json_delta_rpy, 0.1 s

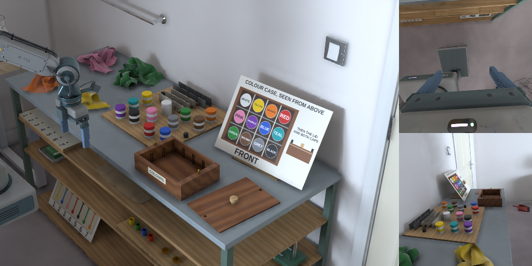R 293 -200 1092, 0 0 -100, 0 -100 0, 110. Base. Camera -514 -1657 2108, 57 63 -53, 74 -67 0

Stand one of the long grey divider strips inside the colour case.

{"base": {"forward": 19.2, "left": 0.4, "turn_left": 2.6}}
